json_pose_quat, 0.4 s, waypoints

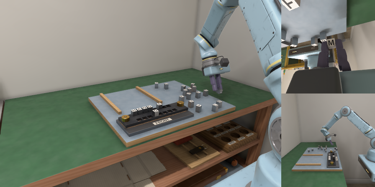R 471 -247 84, -44 4 -90, -9 -100 1, 15. Camera -37 391 363, 81 -46 -37, -50 -87 0
{"arm": {"position": [0.471, -0.247, 0.084], "rotation": [0.008, -0.973, 0.047, 0.226], "gripper": 0.015}}

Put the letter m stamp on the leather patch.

{"arm": {"position": [0.468, -0.250, 0.086], "rotation": [0.001, -0.999, 0.034, 0.037], "gripper": 0.009}}
